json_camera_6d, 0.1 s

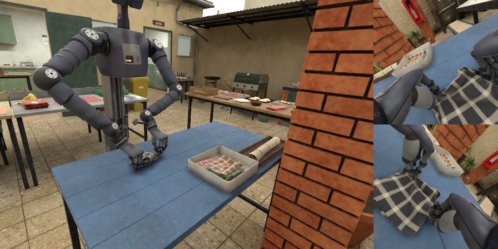R -251 208 942, -2 95 32, 99 5 -10, 0, tips 14 41 124, 22 49 125, 3 47 126, -13 47 122, -28 49 109. L -157 153 1047, -1 99 13, -85 -8 53, 0, tips 16 -36 125, 21 -50 126, 9 -51 127, -13 -47 121, -27 -49 109. Base. Camera 529, 4 -95 -32
{"right": {"position": [-0.251, 0.208, 0.942], "rotation": [0.115, -0.318, 0.941, 0.993, 0.052, -0.104], "gripper": 0.000, "thumb": [0.014, 0.041, 0.124], "index": [0.022, 0.049, 0.125], "middle": [0.003, 0.047, 0.126], "ring": [-0.013, 0.047, 0.122], "little": [-0.028, 0.049, 0.109]}, "left": {"position": [-0.157, 0.153, 1.047], "rotation": [-0.533, 0.103, -0.840, -0.846, -0.077, 0.527], "gripper": 0.000, "thumb": [0.016, -0.036, 0.125], "index": [0.021, -0.050, 0.126], "middle": [0.009, -0.051, 0.127], "ring": [-0.013, -0.047, 0.121], "little": [-0.027, -0.049, 0.109]}, "base": [0.000, 0.000, 0.000]}

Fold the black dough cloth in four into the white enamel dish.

{"right": {"position": [-0.259, 0.207, 0.944], "rotation": [0.115, -0.318, 0.941, 0.993, 0.052, -0.104], "gripper": 0.000, "thumb": [0.021, 0.080, 0.101], "index": [0.018, 0.026, 0.113], "middle": [0.006, 0.035, 0.119], "ring": [-0.013, 0.048, 0.122], "little": [-0.028, 0.049, 0.109]}, "left": {"position": [-0.156, 0.153, 1.047], "rotation": [-0.533, 0.104, -0.840, -0.846, -0.077, 0.527], "gripper": 0.000, "thumb": [0.021, -0.078, 0.101], "index": [0.018, -0.027, 0.114], "middle": [0.005, -0.037, 0.119], "ring": [-0.013, -0.047, 0.122], "little": [-0.027, -0.049, 0.109]}, "base": [0.000, 0.000, 0.000]}
